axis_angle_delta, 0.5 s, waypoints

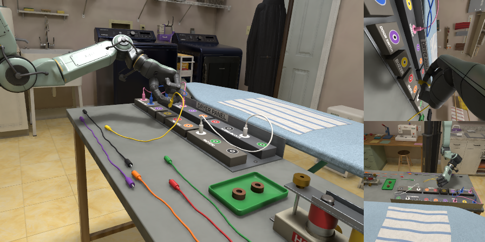R 429 -470 92, -51 -53 -68, 72 -69 0, 0, tips 21 43 129, 25 68 131, 8 53 76, -13 51 68. Base. Camera -463 -716 329, 93 22 -31, 25 -97 6

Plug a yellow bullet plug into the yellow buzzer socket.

position: 5.7 1.9 -2.3; rotation: -0.33 0.21 0.92 20.3; thumb: 0.3 1.6 -0.9; index: 0.3 -1.7 -1.0; middle: 0.0 0.0 0.0; ring: 0.0 0.0 0.0
base: 0.0 0.0 0.0
